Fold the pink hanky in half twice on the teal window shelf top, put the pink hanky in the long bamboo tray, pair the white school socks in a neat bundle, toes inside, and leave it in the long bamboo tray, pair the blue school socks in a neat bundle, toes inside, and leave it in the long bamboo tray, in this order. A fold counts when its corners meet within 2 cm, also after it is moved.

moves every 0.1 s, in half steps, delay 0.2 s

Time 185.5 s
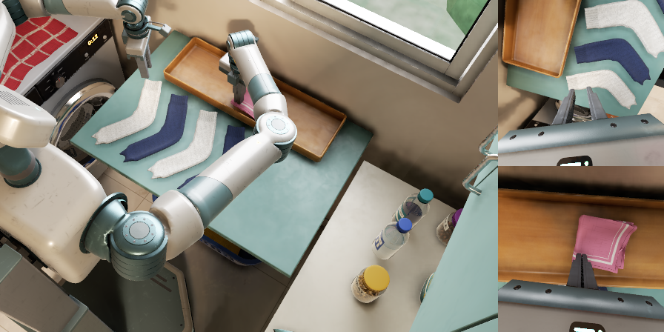C563 R507835482501600499580499440002e525758400 L435808489500600500489500401029e350745492

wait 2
R501490497500500500506
R503482497500500500515
R514468492
R528458483502500499516
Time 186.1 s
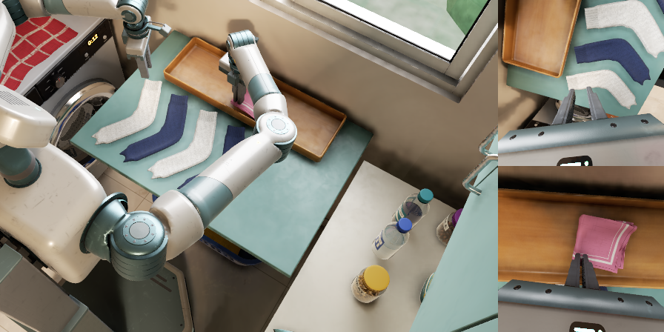C563 R507834482501600499580499440017e525758400 L435808489500600500489500401029e350745492

R551456473500502500500
R571462464500504500510
R584474458
R584488458500504500503
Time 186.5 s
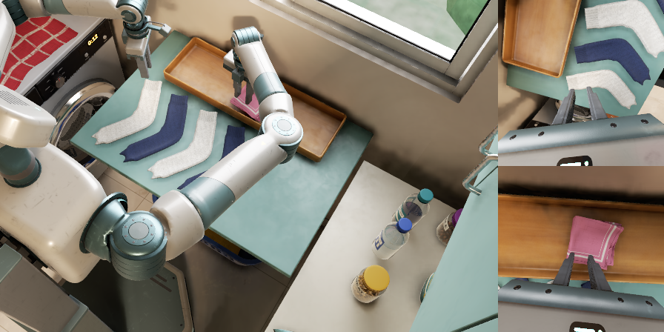C563 R512829480501600500580499439043e529755397 L435808489500600500489500401029e350745492

R571498464
R551502473500502500500
R531502482500502500500
hold
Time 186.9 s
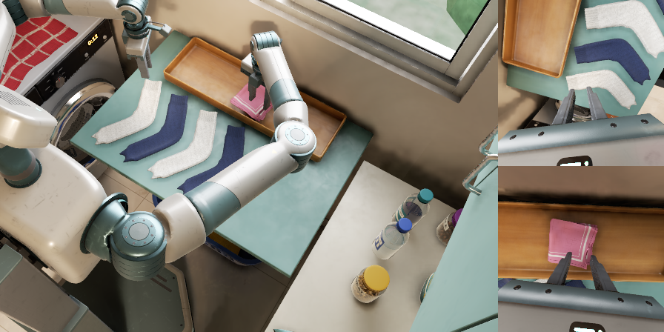C563 R526827474501600500578499438046e537753389 L435808489500600500489500401029e350745492

hold
hold
R499498498
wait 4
R498498501
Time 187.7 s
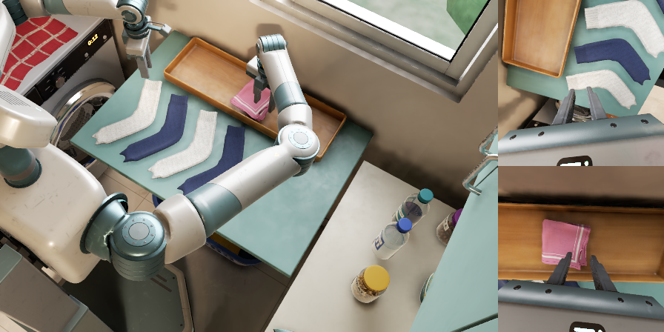C563 R528827473501600500578499437046e537753388 L435808489500600500489500401029e350745492

hold
hold
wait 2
R495508489500500500488
R491518484500500500484
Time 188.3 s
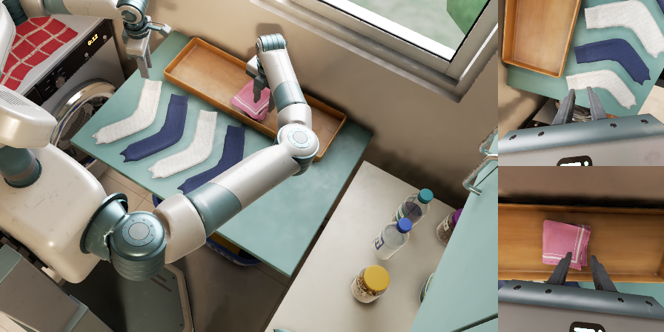C563 R527827473501600500578499437046e537753389 L435808489500600500489500401029e350745492

R490528483
R492530486
R495530489
R499528492
